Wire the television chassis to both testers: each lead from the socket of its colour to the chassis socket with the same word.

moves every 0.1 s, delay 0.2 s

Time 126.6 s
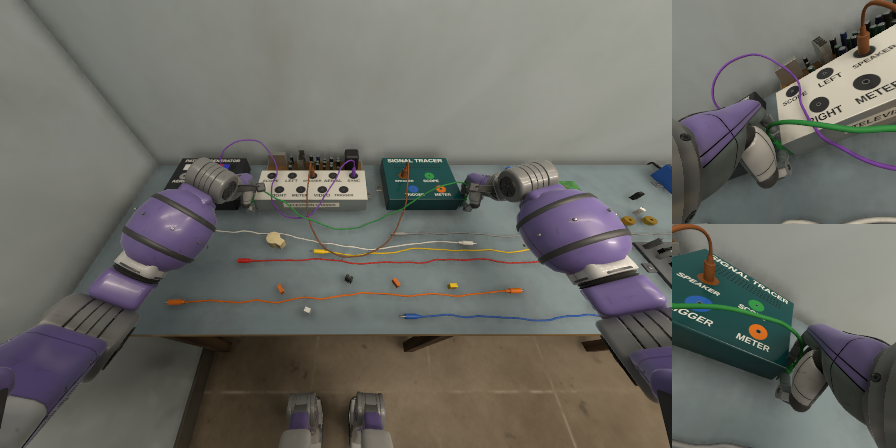C555 R595624350498600501519500598001t518536606i518558608m507545562r490543556e602577252 L441624352502600500518500402000t517465606i518443608m507455563r490457556e413585260 E500555

R505456488t501504498i501495497e519481492 L495457488501501499500t502495498i501505497
R500447490e518478495 L499448490t502496498
R498447489501500501500t500505498 L501447490500501500500t502495498
R492447487t501506497i501494496 L505447487501502500500t501494497i501506496
R484454483501501501500t501507497i501493496 L510453483501503499500t501492497i501507496
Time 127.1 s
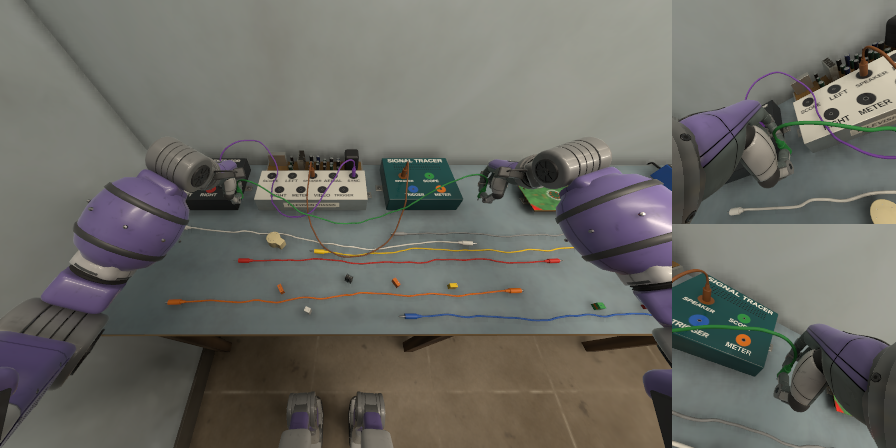C555 R596601344498600502519498598002t518535606i519557608m507545562r490543556e610569248 L439601346502600502516502401001t518465606i518443608m507455563r490457556e405580260 E500555

R472464480503501501500t501508496i502492495 L516463479502504498500t501491496i502508495
R462477479504501502500t501509496i502491495 L522476479503504498500i502509495
R458489493504501502500 L525489493503504498500
R460497512 L524497513503504499500t501492497i501508496
R472501534501500501500 L516502536501504499500t500495498i500505497
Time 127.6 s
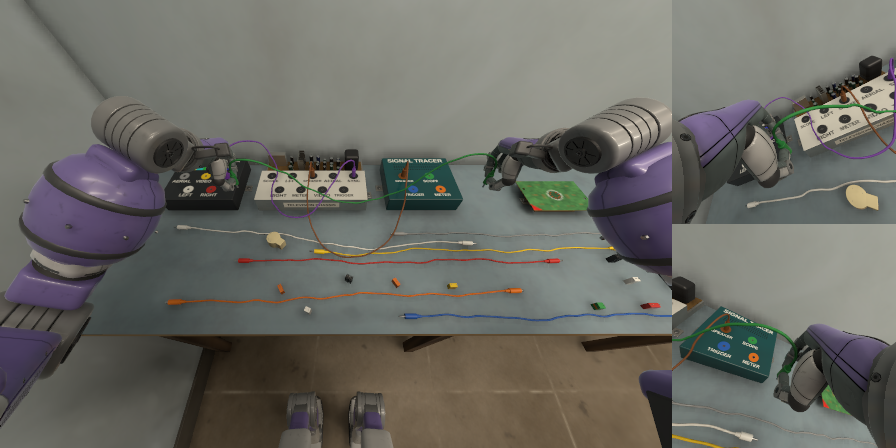C555 R579587338496600508521493597001t518535606i519557608m507545562r490543556e612567247 L448587340505600507510507401001t518465606i519443608m507455563r490457556e405578262 E500555

R486504547500500501500t501508496i501492495 L508505549t500496499i500504498
R495508552499500501500t501507497i501493496 L503508553t501496498
R498514551t500508496i501492495 L502513551500501499500t501495497i501506497
R499523545t501509496i502491495 L500523545t501493496i501507496
R500532537 L500532538
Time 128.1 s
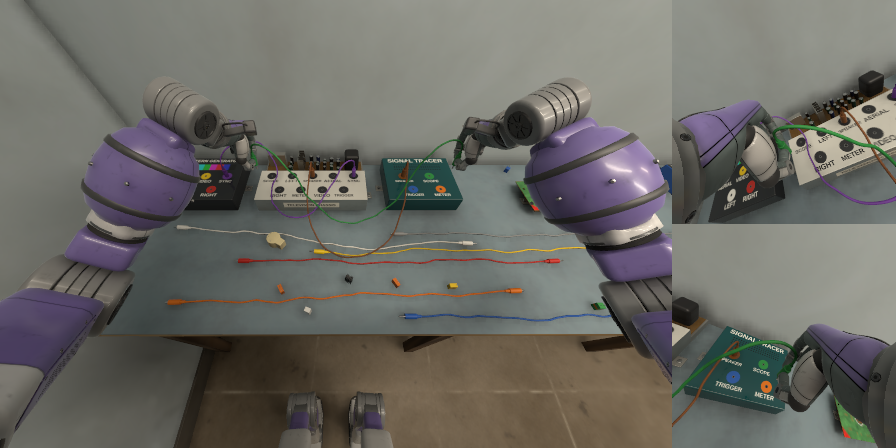C555 R574591359494600507521494598001t518535606i519557608m507545562r490543556e598571267 L452591361506600506507506400001t518465606i518443608m507455563r490457556e416576275 E500555

R500538531 L499538531t501492496i502508495
R501540526i501491495 L499539526t501491496i502509495
R501535517 L499535516e509502503
R501529508 L500528508e505503500
R501517501 L499517502
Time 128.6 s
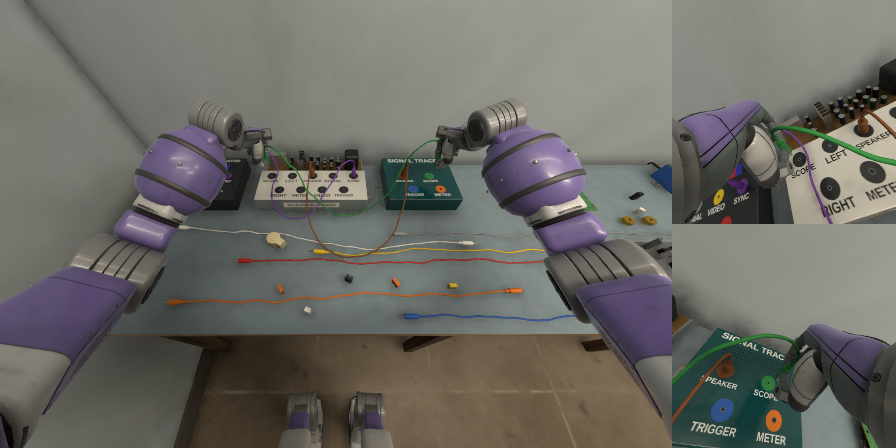C555 R573608374494600507521494598001t518535606i519557608m507545562r490543556e588573274 L453608376507600506506505400001t518465606i519443608m507455563r490457556e424576280 E500555

R501507499t501508497i501492496 Lt501494497i501506496
Rt500505498i500495497 Lt501496499i500504498
Rt500504499i500496498
Rm500500501 Lm500500501
Lt501496498
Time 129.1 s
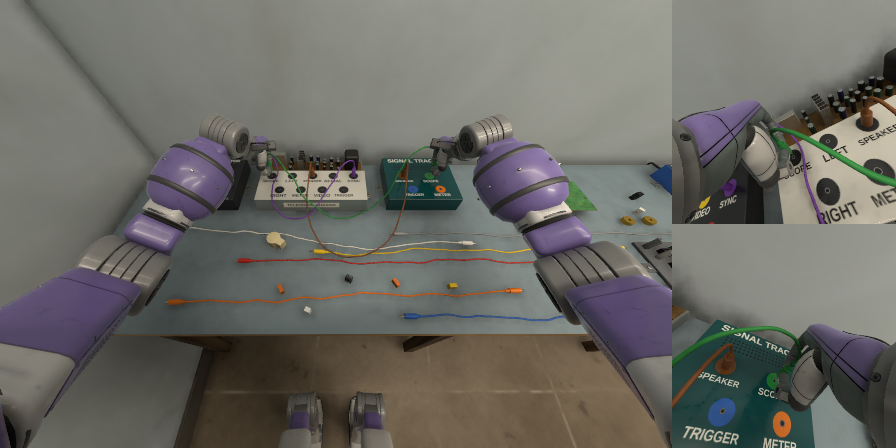C555 R574612375495600508521494597002t518535606i518558608m507545562r490543556e587574274 L452612377507600507506506400001t518465607i518443608m507455563r490457556e424577279 E500555

R500501500t501507496i502493496m500499502r500500501 L499500499500500501500t501492496i501507496r500501501
R500503500t501511494i502489494 L499502499t501488494i502511494m500500501
R500505500499500501500t501512493i502488493m500499500 L499504499501500501500t501488493i502512493
R500507500m500500499 L500507500t502488494m500500499r500500499
R500506500r500500499 L500507500
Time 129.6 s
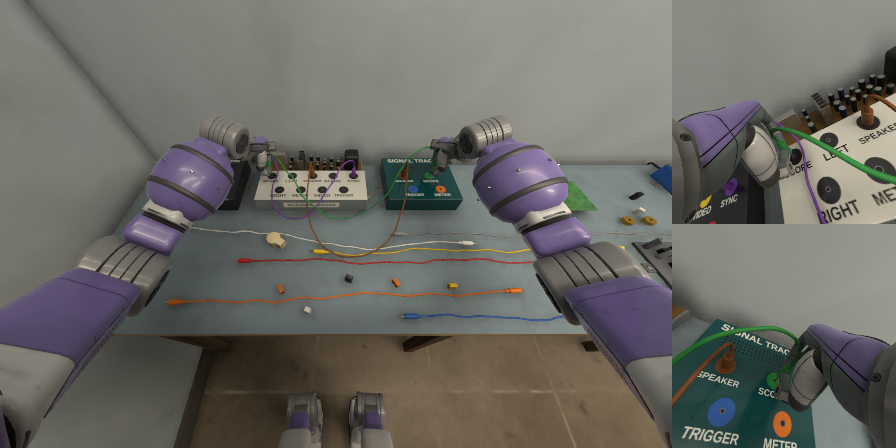C555 R574614375494600507522495597000t518536606i518558608m507544564r490543557e587574274 L452613376506600507506507400000t517465606i521443608m507455564r490458557e424577279 E500555

R500504500m500501499 Li499512492
hold
hold
hold
hold
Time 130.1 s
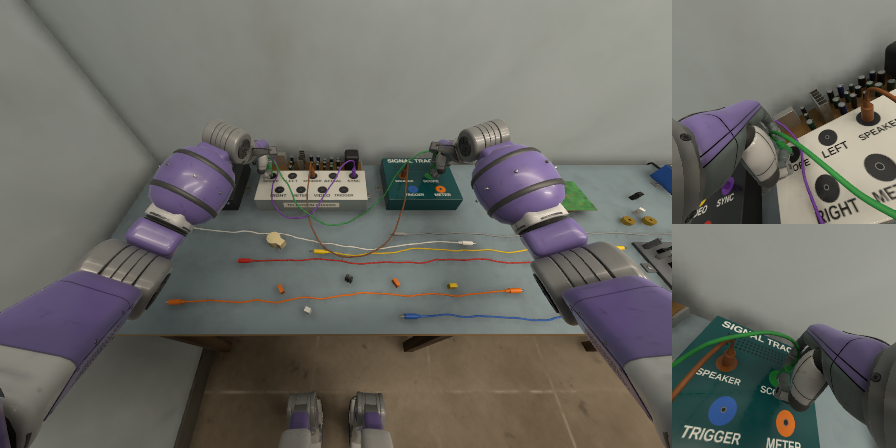C555 R574615375494600507522495597001t518536606i518558608m507545563r490543556e586575274 L452615376506600508506507400000t518465606i518443608m507455563r490457556e424578278 E500555

R500504499 L500503500
R500506499 L500506499
R500508499t502513493i503487492 L501507499t503486492i503513492
R499508499t502516491i503484490 L501508499t502484491i503515491
Rt502518489i504482488 Lt503481489i504517489
Rt503520487i505480486 Lt503479487i505519486
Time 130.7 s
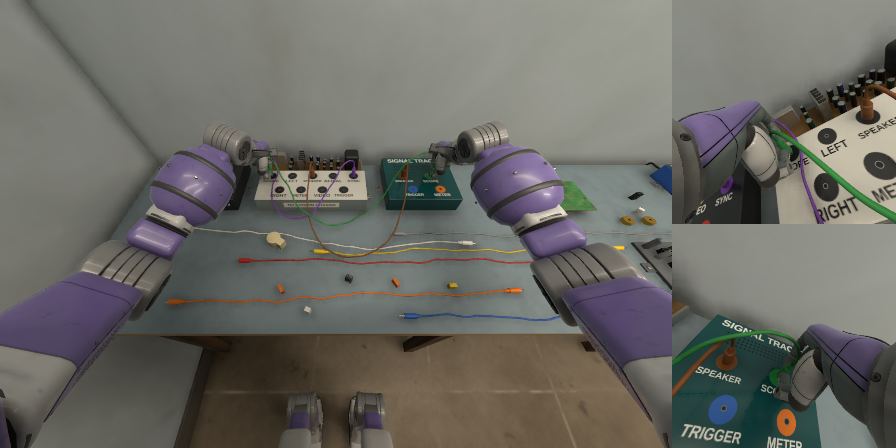C555 R574616375494600507522494597001t518536606i518558608m507545563r490543556e586575274 L452616376506600508506508400000t518464606i518443608m507455563r490457556e425578278 E500555

Rt503523485i505478484 Lt503477485i505522484
Rt503525483i505476482 Lt504475483i506523482
Rt503521486i505479485 Lt503478486i505521485
R499503500t501510495i502490495 L501502500t501490495i502510495
R499501500t500499500i499500500 L501501500t500501500i500501500
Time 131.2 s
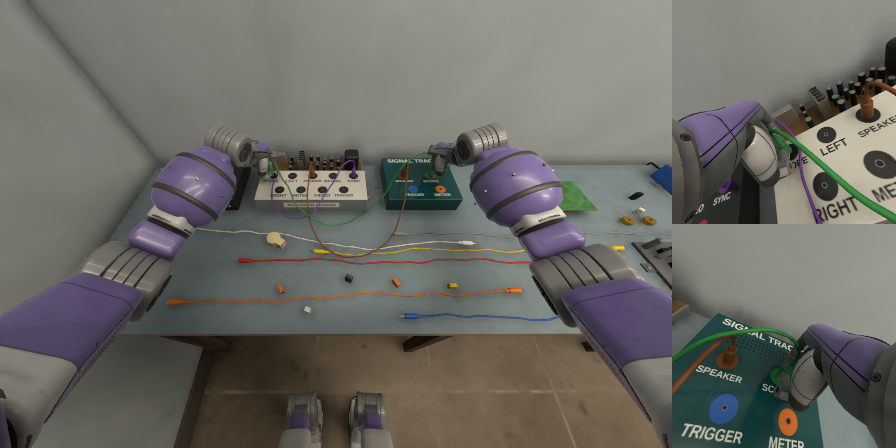C555 R574616375494600507522494597000t518536606i519558608m507545563r490543556e586575274 L452617376506600508506508401000t518464606i518443608m507455563r490457556e425579278 E500555

R499500499t500498500i500501500 L501500500t500502500i500499500
R500500499t500497500i500502500 Lt500503500i500498500
R500494500499500497500i500502500 L502495500499500502500i500497500
R499487501498501493500t500496501i499504500 L503488501497500506500t500505501i499495499m500500501r500500501
R498487502499501493500t500498500i499504499 L503487501t500503500i499494499m500501505r500502505
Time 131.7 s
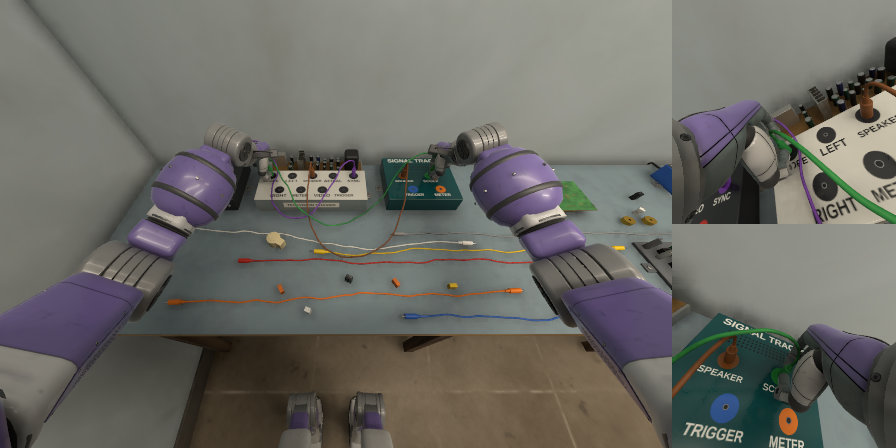C555 R574616374495600506522495598005t518533606i518560608m507545563r490543556e586575274 L452616376505600507506507400004t518467606i518440609m507455563r490457556e425578278 E500555

R499494501t500498500m500499504r500499503 L501494500499500503500i499496499m500502507r500503506
Rt500499500m500499506r500499505 Li500499500m500502508r500502507
Rr500499506 Lm500500506r500500505
Rt500501500i500499500m500499508r500498508 Lt500499500m499499505r500500504
R501500500t500505500i501496500 L499500501t500495500i501505500
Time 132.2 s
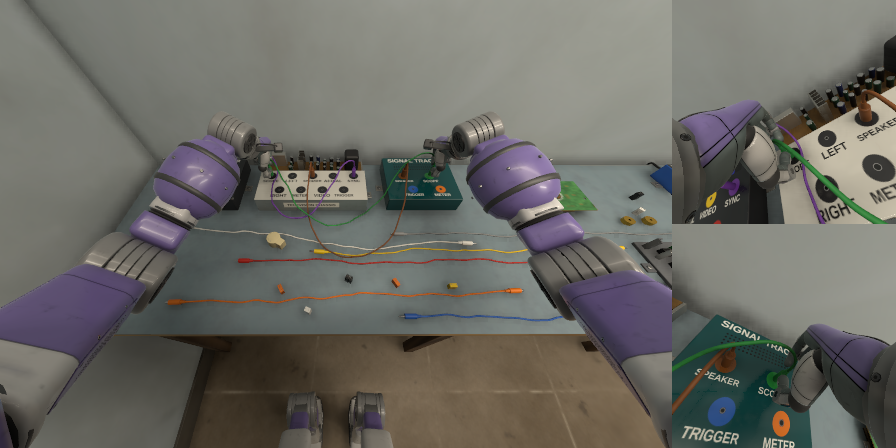C555 R573612375501600505522495597009t518531606i518564607m507544568r490542560e585574275 L453613376499600505506505400008t518470606i518436608m507457571r490460563e426577280 E500555

R502499501 L498500502
Ri501495500 Li500505500r500500501
Ri500496500 Li500505500
Ri500496500 L500500500t500504500i500505500
Rt500501500i500496500 Li501505500
